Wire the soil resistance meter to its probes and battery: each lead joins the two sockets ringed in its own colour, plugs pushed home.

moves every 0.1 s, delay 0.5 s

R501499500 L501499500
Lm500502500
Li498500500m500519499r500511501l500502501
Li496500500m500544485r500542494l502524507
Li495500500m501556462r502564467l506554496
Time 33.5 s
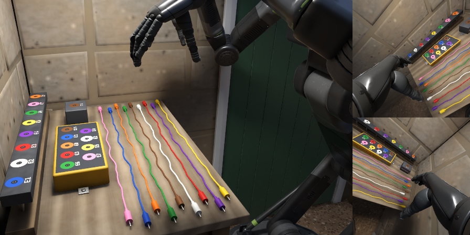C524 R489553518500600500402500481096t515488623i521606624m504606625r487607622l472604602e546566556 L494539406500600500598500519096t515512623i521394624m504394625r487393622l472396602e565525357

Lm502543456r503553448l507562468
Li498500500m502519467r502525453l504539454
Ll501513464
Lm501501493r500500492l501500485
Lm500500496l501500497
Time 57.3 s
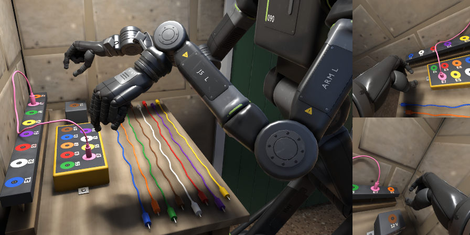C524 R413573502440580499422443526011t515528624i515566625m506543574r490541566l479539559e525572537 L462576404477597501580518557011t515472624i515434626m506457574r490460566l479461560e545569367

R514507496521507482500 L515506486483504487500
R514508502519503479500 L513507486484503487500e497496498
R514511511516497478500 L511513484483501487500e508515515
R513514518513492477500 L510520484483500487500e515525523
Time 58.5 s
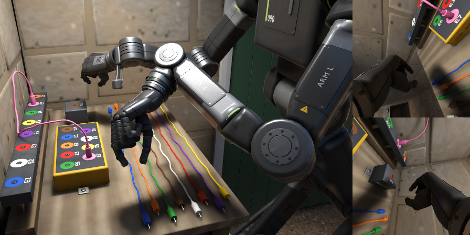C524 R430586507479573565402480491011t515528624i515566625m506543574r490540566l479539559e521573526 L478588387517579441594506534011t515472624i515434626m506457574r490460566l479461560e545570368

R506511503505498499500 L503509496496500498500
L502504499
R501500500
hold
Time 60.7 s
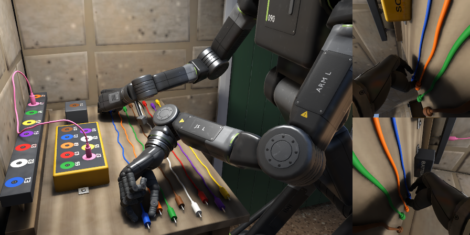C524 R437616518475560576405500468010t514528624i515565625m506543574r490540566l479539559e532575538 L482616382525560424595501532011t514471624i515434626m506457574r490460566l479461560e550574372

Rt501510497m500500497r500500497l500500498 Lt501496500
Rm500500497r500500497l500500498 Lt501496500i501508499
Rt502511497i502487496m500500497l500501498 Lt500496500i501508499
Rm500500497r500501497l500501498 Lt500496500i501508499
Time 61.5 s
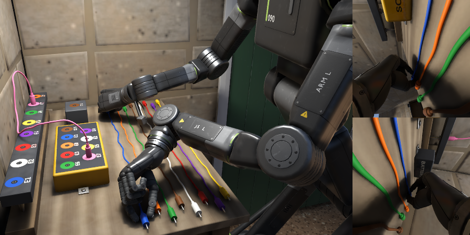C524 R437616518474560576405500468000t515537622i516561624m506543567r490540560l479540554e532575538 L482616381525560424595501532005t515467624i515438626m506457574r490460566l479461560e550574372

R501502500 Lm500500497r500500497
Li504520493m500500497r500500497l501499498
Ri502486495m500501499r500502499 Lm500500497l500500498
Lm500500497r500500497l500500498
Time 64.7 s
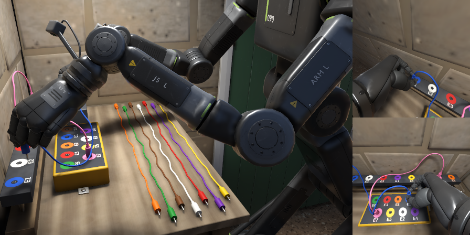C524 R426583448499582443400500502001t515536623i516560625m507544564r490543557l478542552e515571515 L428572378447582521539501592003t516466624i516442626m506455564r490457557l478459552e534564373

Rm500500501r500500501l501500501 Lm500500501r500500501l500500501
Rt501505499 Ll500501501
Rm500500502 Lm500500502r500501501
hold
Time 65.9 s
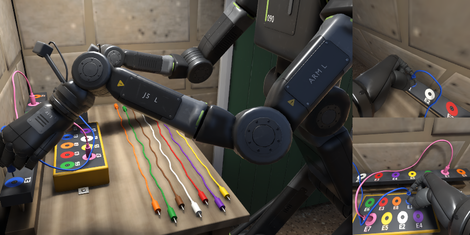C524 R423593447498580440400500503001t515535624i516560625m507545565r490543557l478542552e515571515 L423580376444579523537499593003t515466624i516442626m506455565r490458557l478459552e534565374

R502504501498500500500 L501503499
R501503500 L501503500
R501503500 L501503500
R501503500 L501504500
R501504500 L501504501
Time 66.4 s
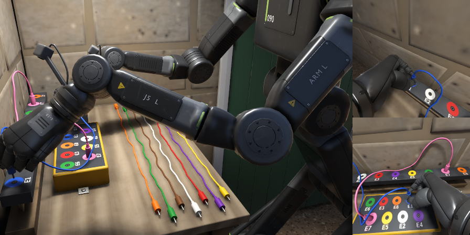C524 R423594448499578438400501503001t515535624i516560625m507545565r490543557l478542552e516572516 L423581376443579523537500593003t515466624i516442626m506455565r490458557l478459552e535565374

R501504500 L501504500
hold
Lt500492498i501509497l501500501
R501501500t501507498i500494498 Lt500491497i502510496m500500499l501500500
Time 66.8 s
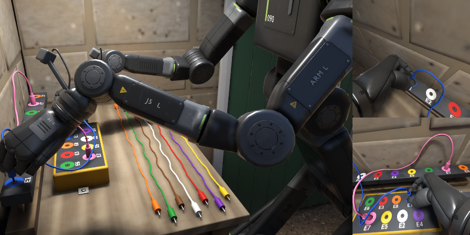C524 R423596448499577437400501503001t515535624i516560625m507545565r490543557l478542552e517572516 L423583376442579522537501593003t515466624i516442626m506455565r490458557l478459552e536566374

Rt502509497i501493497m500500499 Lt500489497i502512496r500499499
Rt502510497i501491497r499500499 Lt500488496i502512496m500500498l500499499
R501501500t503518493i503483493r499500500 L501502501t501478492i504521491m500501500
R501503500500500499500t503529486i505472486 L502504501500500501500t503467485i507533483
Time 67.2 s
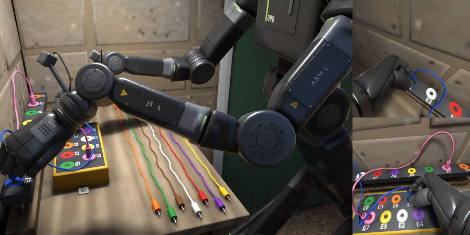C524 R423597448499577436400501503001t515535624i516560625m507545565r490543557l478542552e517572516 L423584376442578522537501593002t516466624i516442626m506455565r490458557l478459552e536566374

R501505500t504535482i506466482 L502506501499500502500t504463481i508537479
R501506500t504534482i506466482r500500499 L503508500m500499499
R501506500m500500499l500500499 L502510500
R501508501500500499500 L502511500i508537478r500500499
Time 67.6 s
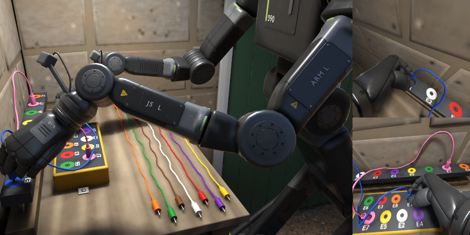C524 R423597448499577436400501503001t516536624i516560625m507545564r490543557l478542552e517572516 L423584376442578522537501593002t516466624i516442626m506455564r490457557l479459552e536566374

R502510501 L501511500m500500499
R502511500 L501513500
R502513500 L501515500
R501512500 L501517500
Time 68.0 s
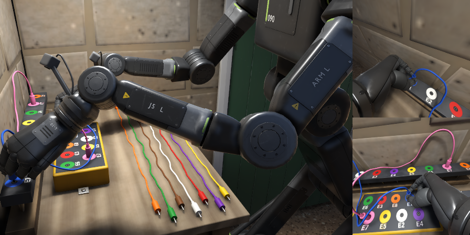C524 R423599448499577436400501503000t516538623i516559625m507544564r489543557l478542552e517572515 L423585376440577522537503593000t516464624i516443626m507456564r490457557l478458551e537567375

R502512500 L501518500
R501512500 L501517501
R501512500
hold
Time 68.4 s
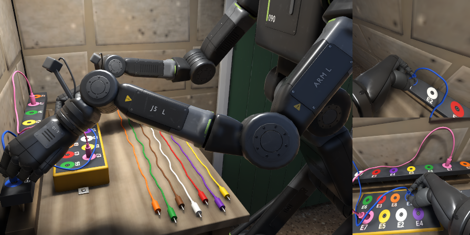C524 R423600448499577436400501503000t516538623i517559625m507545563r490543556l478542551e517572515 L423586376439576522537503593000t517464624i516443626m507455563r490457556l478458551e538568375

hold
R501505500t501518493i502481493 L500506500t501481493i504521492
R501499500t500499500i500499500 L500499500t500499500i500501500
R501498500i500501500 L500498500t500501500i500499500
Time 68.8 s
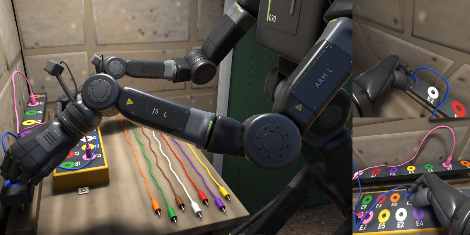C524 R423600448498576435400500503000t517538623i517559625m507545563r490543556l478542551e517573515 L423587376439576521537504593000t518464624i516442626m507455563r490457556l478458551e538568375

Rt501498500i501501500 Lt500501500i500499500
Rt500499500i500502500 Lt500501499i500498499
R502494502t500498500i500502500 L503495499t501502499i500498499e500497496
R501472510t500497500i500503500 L508477497t499506499i499493499m500501504r500501502l500502502e500496490
R501450522t500498500 L515458494t498505501r500502506l501502503
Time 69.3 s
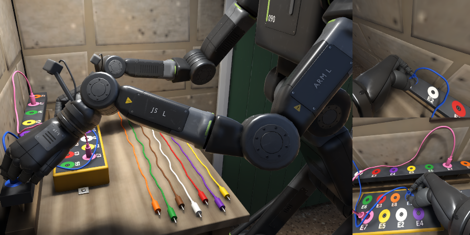C524 R423600448499577436400501503001t516536623i516561625m507544563r490543556l478542551e517573515 L423587376440577522537503593002t517465624i516441626m507455563r490457556l478458551e538568375

R505445542502499503500t500497500m500500502r500499502l500499501 L528454495499501499500t498503501i499496500m500501508r500501505l501502506
R510459557505498505500t499497501i499500500m500499506l500499504 L539463498497502497500t498501501m500500505r500501503
R517473565508498513500t499496501r500498506l500499503 L544480505492504492500i500501500m500500504r500500502
R521480561510498520500i499500500m500500506r500499504l501499505 L541492510488507488500m500500502r500500502l500500502e511500486
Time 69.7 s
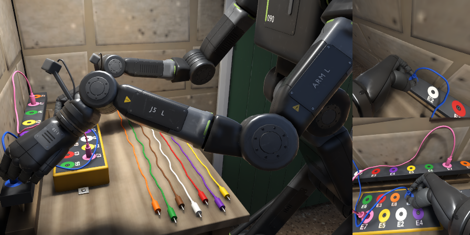C524 R423599449500577436400502503004t517534624i516563625m507544563r490543556l478542551e517573516 L424586376441578522537502593006t518468624i516439625m507455563r490457556l478458551e538568375

R522484551512501525500 L534500512485509485500m500500502r500500502l500500502
R519486540513505526500t499499500m499501503r500500502l501500503 L528503511484509484500m499500502r500500502
R515489529516509524500m499500502r500500502l500500502 L523503509483509484500m499500502r500500502
R511492523518512521500m500500502 L520503509483509484500m500500502l500500501
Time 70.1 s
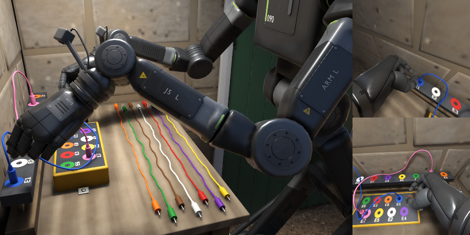C524 R425582465497579439400498502008t516531624i516565625m507544567r490542558l478540553e517570526 L434572374443579521538504592012t516472624i515434625m507456570r490459562l479461557e541568369

R507494517520515516500m500500502r500500502l500500502 L518503508484509484500r500501501
R504496514522516512500m500500502r500500502 L518504508484509484500m500500501r500501501
R501498512525517507500l501500501 L518505508484509483500
R499499511526516503500 L518505508484509484500
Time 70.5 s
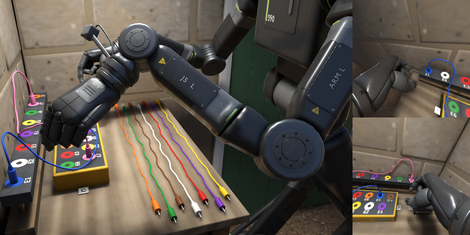C524 R431577484469583453406467502011t516529624i515565625m506544571r490541562l478540557e531572543 L447572378460591509549513586012t515472625i515434625m506457572r490459564l479461559e544567365

R498500510526515499500r500499501l501499500 L518506509484509484500
R499502511527514496500 L519506509483509484500e492492498
R500503513527511492500 L520507510483509484500
R501505515527508487500 L521508510483509484500e499505510
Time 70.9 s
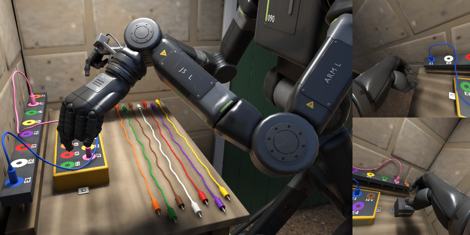C524 R433575492447583483415447507011t515528624i515565625m506544574r490541565l478540559e540578539 L455574380480598492562519576012t515472625i515434625m506457574r490460566l478461560e541565363

R503506519525504483500 L523513511484509484500e512527531
R505510522523499480500 L526519512484509484500e521536540
R509518526520494479500 L527527512484508484500e523531532
R512526529518490478500 L527533511483509484500e521521519
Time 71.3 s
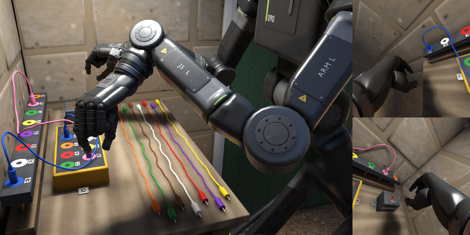C524 R432575498449583522416446504011t515528624i515565625m506544574r490540566l479539559e537580529 L462576383498596472575520563012t515472625i515434625m506457574r490460566l478461560e538562363

R515540533518488480500 L526541511483509484500
R516548534519487484500 L526544510484509485500
R514549532518490490500 L523541509486508487500
R511543527516493495500e518496523 L519535507489506489500
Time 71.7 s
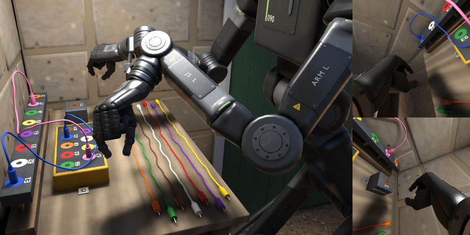C524 R434579506468580550406467493011t515528624i515565625m506544574r490540566l479539559e530577529 L471582386513587452585515550012t515472625i515434625m506457574r490460566l478461560e541569372

R508534520513496499500 L514527505492505492500
R505524514510498501500 L511519503494503494500
R503513507506499502500 L506510501497502497500
hold
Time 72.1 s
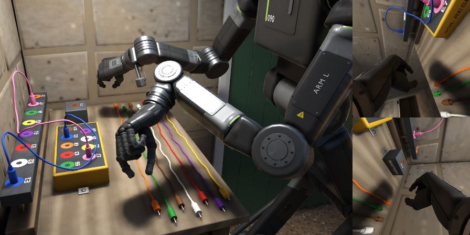C524 R439594519477572565404494473011t515528624i515565625m506544574r490540566l479539559e533574540 L481596390522571433592507538012t515472625i515434625m506457574r490460566l478461560e548575377

hold
hold
hold
hold
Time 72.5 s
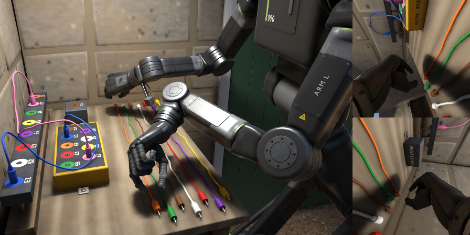C524 R442606527475561575405500468011t515528624i515565625m506544574r490540566l479539559e538574547 L487605391525560424595501532012t515472625i515434625m506457574r490460566l478461560e551577379

R500498498
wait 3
R500506499 L501506499
R500512499 L501513499500499500500
R500517499 L502518499
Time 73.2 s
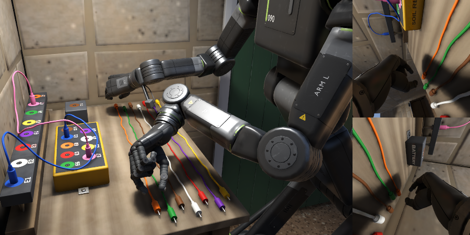C524 R442606527474560576405500468011t515528624i515565625m506544574r490540566l479539559e539574547 L487606392525560424595500531012t515472625i515434625m506457574r490460566l478461560e552578379

R500517499 L501517499500498500500
R500515499 L501515498
R500512499 L500512499
R499509499 L499510499
R499506499 L499507499
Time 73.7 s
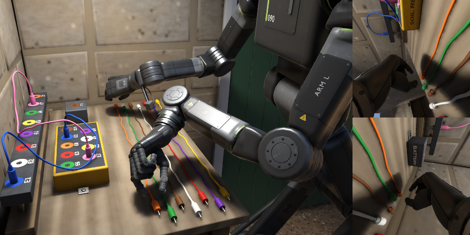C524 R442608527474560576405500468011t515528624i515565625m506544574r490540566l479539559e539574546 L487608391525560424595500532012t515472625i515434625m506457574r490460566l478461560e552578379

R499504499 L499504499
hold
Lt501499500
hold
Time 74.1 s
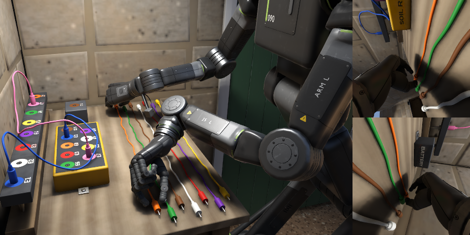C524 R442614527474560576405500468011t515528624i515565625m506544574r490540566l479539559e540575544 L487614391527560425594500533012t515472625i515434625m506457574r490460566l478461560e553579381

Rt502499500
Rt501505500i500495500 Lt501494500i500504501
hold
Lt501494500i501505500
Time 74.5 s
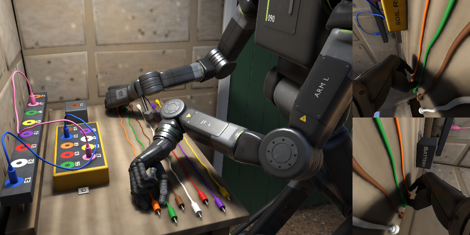C524 R441616527474560576405500468010t514529624i515565625m506544574r490540566l479539559e539576543 L487616391526560425594500533012t514472625i515434625m506457574r490460566l478461560e553579382

Rt501504500i501494500 Lt501494500i501508500
Rt501504500i501494500 Li501509499
Rt500504500i501493500 Lt500494499i501509499
Rt500502499i501494498 Li501508498
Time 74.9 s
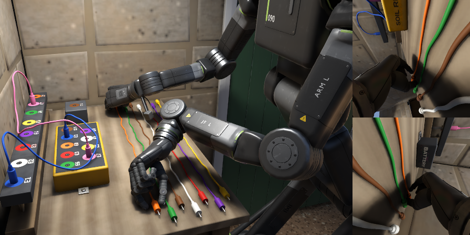C524 R441616527474560576405500468008t514530624i515564626m506544574r490540566l479539559e539576543 L487616391526560425594500533009t514470625i515435626m506457574r490460566l478461560e553579382

Rt501509497i502488496m500500498r500501498l500500499 Lt501489496i502514495m500500498r500500498l501500498
Rt502515494i503483493m500500497r500500497l500500497 Lt502484494i503520493m500500497r500500497
Rt502518494i503482493l501500497 Lt503482493i504521492m500500497l501500497
Ri503481493m500500497r500500497 Li504521492m500500497r500500497
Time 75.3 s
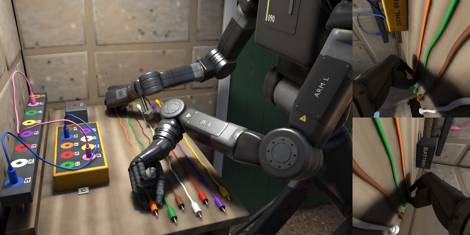C524 R441616527474560576405500468003t515534625i515561627m506544574r490540566l479539559e539576543 L486616391526560424594501533002t515465625i515439627m506457574r490460566l478461560e553579382

Rm500500497r500500497l501501497 Lm500500497r500500497l501500497
Rm500500497 Lt502483494m500500497
Rm500500497r500500497 Lm500500497r500500497l500500498
Rm500500497r500501497l500500498 Lm500500497l500500498
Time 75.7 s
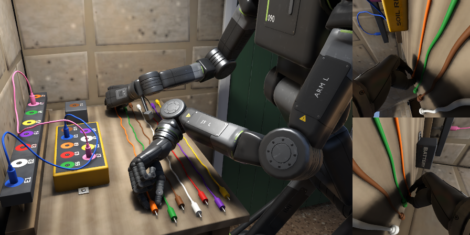C524 R441616527474560576405500468001t515535624i516559626m506544572r490540564l479539558e539576543 L486616391526560424594501533000t515464624i515440627m506457572r490460564l479461558e553579382

R501497499498501499500 L501498500502500500500
R500477496491504500500t502515495i503483493m500500497r500501498l500501498 L498477503509499504500t502484494i502520492m500500497r500499498l500499498e498497492
R499455492482508502500 L495453506517497508500e496495488
R495442488477510503500t502513496i503485495m500500497r500501498 L490437506523497512500t502486496i502517494m500499497
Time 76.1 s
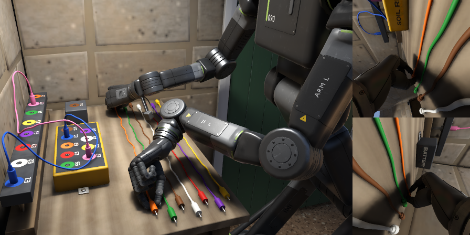C524 R441616527474560576405500468001t515536624i516559626m506544569r490540561l479540554e539576543 L486616391526560424594501533000t515463624i517440627m506456569r490460561l480461555e553579381

R493446486475511503500t501509497i501490497l500501499 L488438505526498512500t502484495i503518494r499499499l500499499
R488451484475511503500t501506498i501493498r500501499 L485443503526501511500i503517494r499499499l500499499
R485455484475511503500t501507498e477498483 L484447502526504511500
R481459483475511503500m500500501r500501501l500500501e474496481 L487453503524507513500t502488497i502512496r500499499l500499499
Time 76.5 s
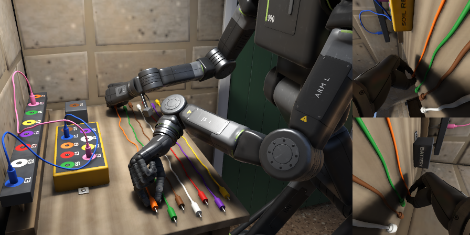C524 R441612526476565572404498471001t515535624i516558626m506544565r490541558l479540552e539576544 L486611392525565429594502534000t515464624i515441626m506456565r491460558l479460553e553579381

R480463484476511503500 L491461506523508515500t501492498i501509497r500498499
R478468485475511503500 L497471514522507517500m500500501r500499500
R478472487475511503500 L499479523522505517500t501491497r500500501l501501501
R477476490475511503500 L495485538522501517500m500500502e510508510
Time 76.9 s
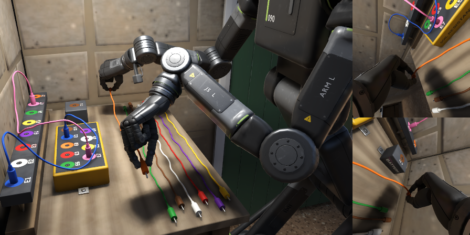C524 R438593520482584550402487487002t515534624i516558626m506544563r490542556l478541551e535575541 L480590395514588455593504536001t515465625i516441626m506455563r490459557l478459552e551577377

R477479492476510503500 L488488549523496514500e495501509
R476482493475510503500 L477490556524492510500e476491507
R474484493475511503500 L467491553525489506500e463483507
R471487492475511503500 L457493546525487503500t502490497e457477505
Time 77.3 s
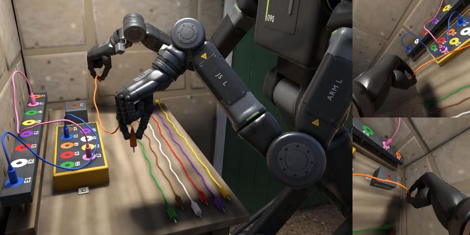C524 R430581513484596523402482507002t515534624i516558626m506544564r490542558l478541552e525574533 L476577400492598483595513529002t515465625i516441626m506455563r490457556l478458551e553577376

R466489489476511504500 L451496538525487502500t502489497i502511497m500500499e457473502
R459493484476510504500 L443504526522488501500t502487496i502512496r500499499e464476504
R451497479477510503500e474478485 L438514515519490502500t501486495i502514495m500500498l500499499e474483512
R444502475480509503500t501509497i501491497e469471490 L437526505516493503500t501485495i502515495e485491516
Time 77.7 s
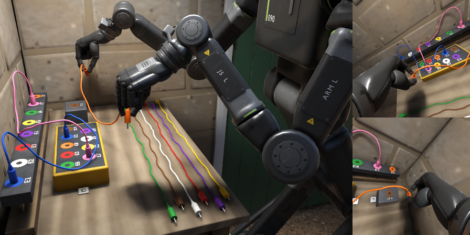C524 R421573509482598493405484525002t515534624i516558626m506544564r490542558l478541552e518571525 L470572419476596511590518540002t515465625i516441626m506455565r490458557l479459552e552578379

R444506475484508503500t502511497i502490497r499500499e469466494 L442534500513496505500t502483494i503516494
R454515480488506502500t502512496i502489496m500501499l500500499e475471493 L456539496509498504500
R469521486491504502500t502513496i502487496e483479498 L472539495505499504500
R485524493t502514496i502486495r500501499e493491501 L487533495503499503500t502484495
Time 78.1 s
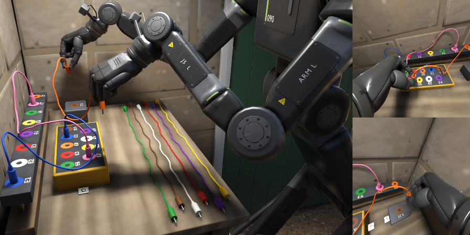C524 R406570503476591466410492542002t515534624i516558626m506544564r490542558l478541552e511567517 L450572434470589534582505557002t515465625i516441626m506455564r490457557l479459552e536569381

R495520498t502515495i503485494 L496526497t501484495i502517494
R500512500i503485494 L500515498t501486496i502515495
Rt501511497i501489497m500500499 Lt501491497i502511496
R501500499t501506498i500493498 Lt501492498i502510497
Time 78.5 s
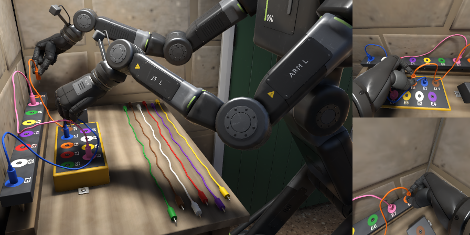C524 R387574494470582450414500551002t515535624i516558626m506545564r490542557l478541552e500556514 L429584435465582546579499561001t515465625i516441626m506455563r490457556l478458551e532566386

Rt501507498m500499501r500500501 Lm500500501r500500501l500501501
Rr500499501l501500501 Lm500500502
Rm500499502
hold
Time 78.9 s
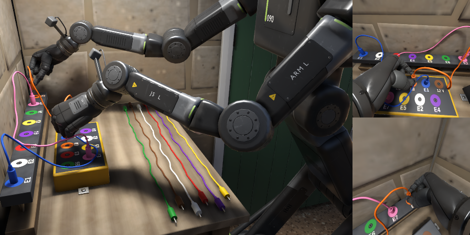C524 R384581493469580449415500552001t515535624i517558626m506545563r490543556l478541551e498554514 L427593434463580547579500562001t515465625i516441626m506455563r490457556l478458551e533568388

R503498500
hold
hold
hold
hold
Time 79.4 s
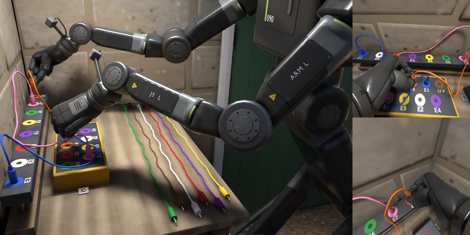C524 R384581493469580449415500552002t515534624i516559626m507544564r490542557l478541552e498554514 L427593434463580547578500562002t515466625i516442626m506455565r490457557l478459552e533568388

R501500500499500500500 L502501499501500499500
R501501500 L502502499502500498500
R501502501 L502503498503500498500
R501502501500500501500 L501503498503500498500
R501503501 L501504498
R501503500 L501504499
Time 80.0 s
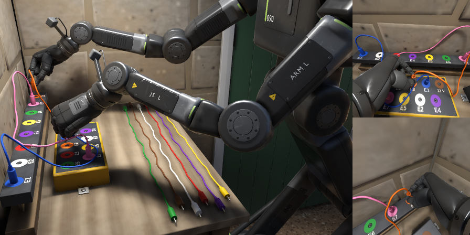C524 R384581493469580449415500552002t515534624i516559626m507544564r490542557l478541552e498554514 L427593434463580547578500562002t515466625i516442626m506455565r490457557l478459552e533568388

R501503499 L502503500
R501503499 L502504500
R501504499 L501504499
R502503499 L501504499
